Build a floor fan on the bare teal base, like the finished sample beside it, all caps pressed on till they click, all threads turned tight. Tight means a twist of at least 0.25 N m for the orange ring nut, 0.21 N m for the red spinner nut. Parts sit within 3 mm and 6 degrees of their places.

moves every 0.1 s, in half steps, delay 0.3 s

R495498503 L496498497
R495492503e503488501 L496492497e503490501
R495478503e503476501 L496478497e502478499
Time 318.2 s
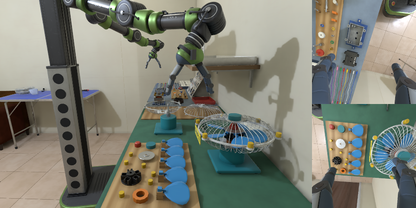C515 R528531410500600500600500509126t500425646i512574647m488574647e476460462 L497532750500600500400500491126t500575645i512426647m488426647e456460690

R496460502e503462501 L494460496e501468497
R494444501e501454502 L495444498e501460497
R494440501e503446501 L494440496e501454497
R494440501e503442501 L494442496e502448499
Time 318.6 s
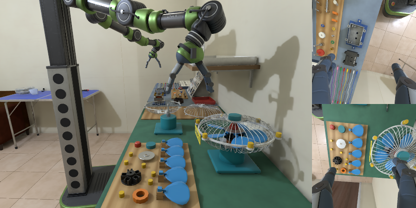C515 R528528411500600500600500509126t500425646i512574647m488574647e476458462 L497529750500600500400500491126t500575645i512426647m488426647e456457690

R495444503e504438500 L495444496e503442501
R495450503e503444501 L496450497e503440501
R495462503e504442500 L496462497e505436502
Re504460500 Le504452500
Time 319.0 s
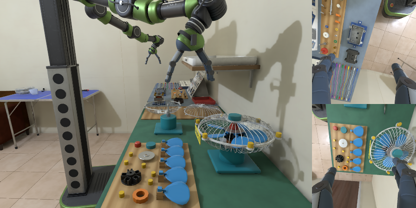C515 R528518410500600500600500509126t500425646i512574647m488574647e476449462 L497518750500600500400500491126t500575645i512426647m488426647e456450689

hold
hold
hold
R496496502
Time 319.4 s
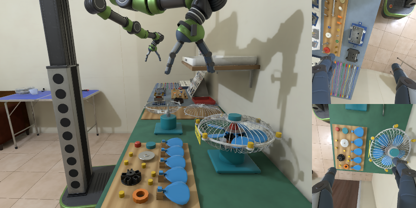C515 R528514410500600500600500509126t500425646i512574647m488574647e476443462 L497514750500600500400500491126t500575645i512426647m488426647e456442690

B500496500
L494496496 B500488500
B501477500
B502466501
B502456501
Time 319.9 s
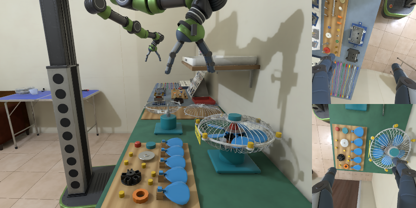C515 R528513409500600500600500509126t500425646i512574647m488574647e477442460 L497515749500600499400500491126t500575645i512426647m488426647e456442688

B502448500
B502443500
B503440501
B503439501
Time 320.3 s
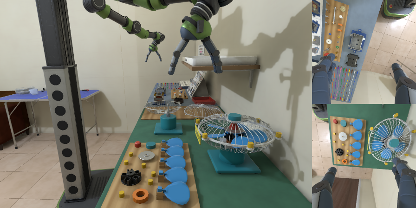C515 R531513392500600500600500509126t500425646i512574647m488574647e479442443 L499514731500600500400500491126t500575645i512426647m488426647e458443670

B502440500
B502442500
L496498500 B502447501
B502454501
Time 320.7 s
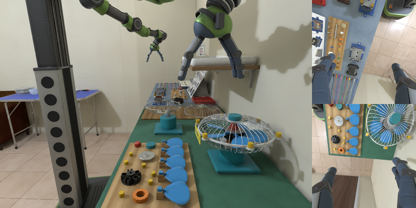C515 R535514365500600500600500509126t500425646i512574647m488574647e483442417 L502514704500600500400500490126t500575645i512426647m488426647e462443644

B501462500
B501472500
B501483500
hold
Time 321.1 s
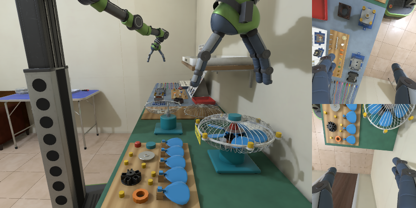C515 R538514344500600500600500510126t500425646i512574647m488574647e486442397 L505513684500600500400500490126t500575645i512426647m488426647e464442624

hold
hold
hold
hold
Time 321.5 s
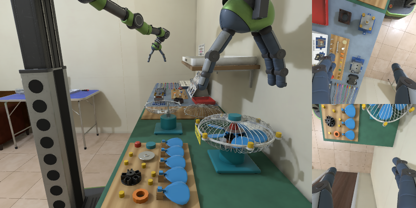C515 R539514341500600500600500510126t500425646i512574647m488574647e487443393 L505514680500600500400500490126t500575645i512426647m488426647e465442620

hold
hold
hold
hold
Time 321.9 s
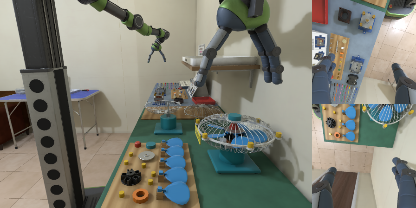C515 R538513342500600500600500510126t500425646i512574647m488574647e487442393 L505514681500600500400500490126t500575645i512426647m488426647e465442620

hold
R506504520504498494500t500505500i500495500m500495500 L499504498501498497500t500495500i500505500m500505500
R519516533508496489500t500512500i500488500m500488500 L503508492501496497500t500488500i500512500m500512500
R537532555515494481500i500489500m500489500 L509516487502492495500t500488500i500512500m500512500
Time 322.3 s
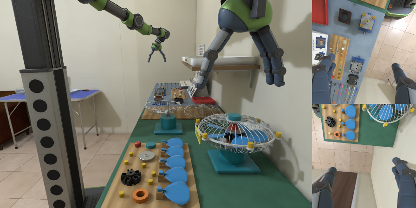C515 R538514341500600500600500510126t500425646i512574647m488574647e487442393 L506514680500600500400500490126t500575645i512426647m488426647e465442620

R553540574520492474500t500511499i500490499m500490499 L512520485503490492500t500489500i500511500m500511500
R565546597525490465500t500511499i500490499m500490499 L517526480504486489500t500489500i500511500m500511500
R572548616529488460500t500511500i500489500m500489500 L520532478505482488500t500489500i500511500m500511500
R572544634533488459500t500512500i500488500m500488500 L525540474504478487500t500489500i500511500m500511500
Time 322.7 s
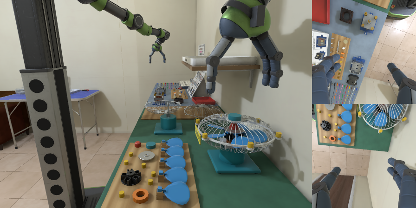C515 R545518349509599508599490512106t500438646i512561647m488561647e486447396 L508516679502600501401503486106t500562646i512439647m488439647e465443619

R569536640535488458500t500513500i500487500m500487500 L529544469503476485500t500489500i500511500m500511500
R560530649536488460500t500512500i500488500m500488500 L532548461503472483500t500489500i500511500m500511500
R550522652538488460500t500512500i500488500m500488500 L535550455503468483500t500489500i500511500m500511500
R538516658541488466500t500512500i500488500m500488500 L535552449500464482500t500489500i500512500m500512500
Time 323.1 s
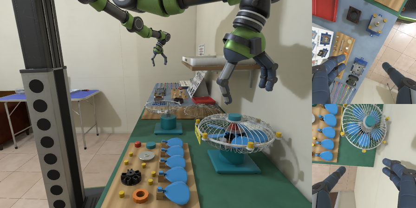C515 R558526372530591527592465515077t500452645i512547647m488547647e483460404 L513523675510599505404510475079t500549646i512453647m488453647e465448617

R525510660542490468500t500512500i500488500m500488500 L533554445500464482500t500488500i500512500m500512500
R509508664542490472500t500503500i500498500m500498500 L527552443497464486500t500488500i500512500m500512500
R493508663542490476500t500512497i500491498m500491498 L526550440495464487500t500492498i500506499m500506499
R474516661540492482500t500502500i500498500m500498500 L522548437493464490500t500497500i500503500m500503500
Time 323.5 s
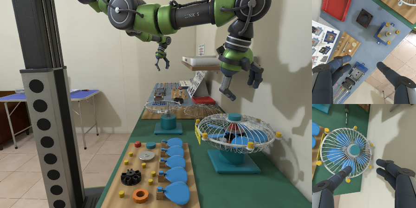C515 R566529399545575549582443510049t500467646i512533647m488533647e478472413 L520533668518598508413520456052t500535646i512466647m488466647e464456612

R459528658537496488500t500512497i500491498m500491498 L518548435491466491500t500492498i500506499m500506499
R443548648530502494500t500499501i500499501m500499501 L515544432490468494500t500485496i500512497m500512497
R433564637523506502500t500506499i500495499m500495499 L513542428488468495500t500496499i500503499m500503499
R426584623513514507500t500496502i500501501m500501501 L509540426487470497500t500506502i500497501m500497501
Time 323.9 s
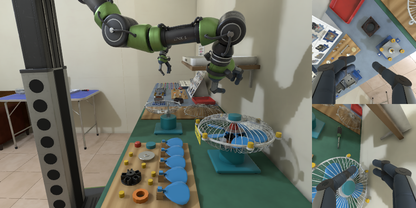C515 R564532428551555566574433499036t500474644i512527646m488527646e468485424 L525542657522597510426523437036t500527645i512473647m488473647e462464606

R425598612505524513500 L507538425487472497500
R431610607495542516500 L504534424487474500500
R443612603488558520500 L501532423485474501500
R464596597485578519500 L499530422486476503500
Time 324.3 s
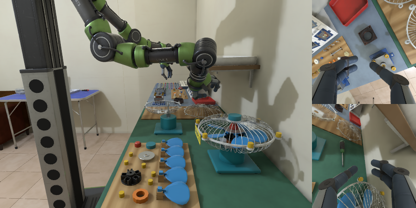C515 R552545451554551567576436487033t500475645i512525646m488525646e452496435 L527550645523597507439520423033t500525645i512476646m488476646e460471601

R487572590489590519500 L496530421484478504500
R503542590499596521500 L496528421484478504500
R510518596511596521500 L495528420485478505500
R503508613522592529500 L497526419487480505500
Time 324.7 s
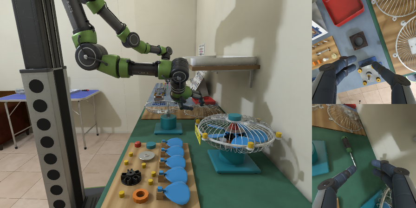C515 R545563468569562536572443460035t500473646i512526646m488526646e434502444 L528555631521598502451512414036t500527646i512475647m488475647e458476595

R491506628532588536500 L493526420488480506500
R471512642535578543500 L485528422488478508500
R450516649536568549500 L477532429490476512500
R431518647531556552500 L469536439496474513500
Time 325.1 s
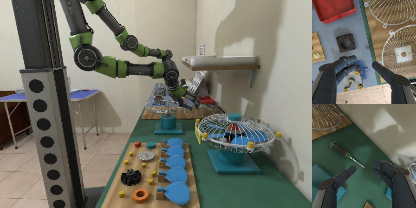C515 R546566486569573502546459421035t500473646i512526646m488526646e434502450 L527560617517598496463503407036t500527646i512475647m488475647e455482589

R417520641527550553500 L463540454498476514500
R404520634524544555500 L460538469503476514500
R397518624521540554500 L459534481505480513500
R399514610517536552500 L463530489506482512500
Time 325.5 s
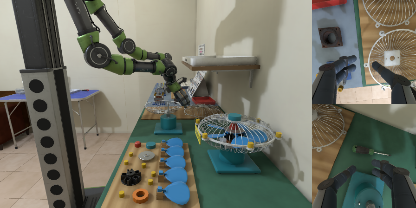C515 R535570512543590495521485403035t500473646i512526646m488526646e440500458 L523567606510599495477497403036t500527646i512475647m488475647e450487583

R406510593512530546500 L466526495505486511500
R421506569507524537500 L474518497505488509500
R438504550505516527500 L479512499503492505500
R462502526504510516500 L487506500504494503500
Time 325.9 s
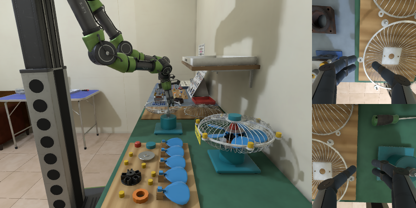C515 R517574532513599498500498400035t500473646i512526646m488526646e443497465 L517573604503600498489499401036t500527646i512475647m488475647e446490580

R480500510502504508500
hold
R499498498 L498498496
hold
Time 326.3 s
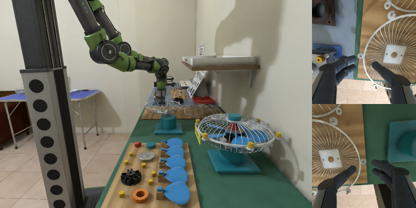C515 R509574539500600500493500400035t500473646i512526646m488526646e443497468 L514575605500600500493500400036t500527646i512475647m488475647e445491579

hold
hold
R498498496 L496496497
R497496495 L495496496
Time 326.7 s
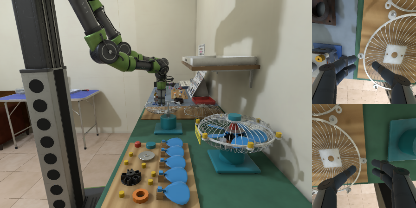C515 R509574539500600500493500400035t500473646i512526646m488526646e443497468 L514575605500600500493500400036t500527646i512475647m488475647e445491579

hold
hold
hold
hold
R497514504 L501510502500502500500
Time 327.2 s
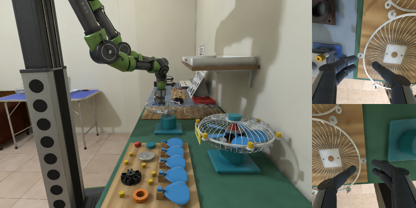C515 R509574539500600500493500400035t500473646i512526646m488526646e443497468 L514575604500600500493500400036t500527646i512475647m488475647e444492579

R499530507500502500500 L505522506
R498542510 L506532508500502500500
R501542511 L506534508500502500500
R499540507502502499500 L503534505
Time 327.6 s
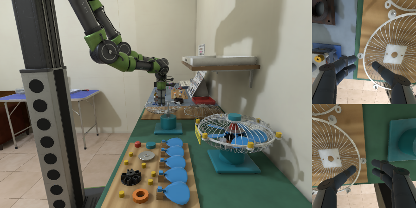C515 R509576539500600500492500400035t500473646i512526646m488526646e444496469 L514577605500600500492500400036t500527646i512475647m488475647e446490580

R499534503 L501530502
R497530499 L500526500
R498526496 L496522497
R498518496500500500500 L496514497
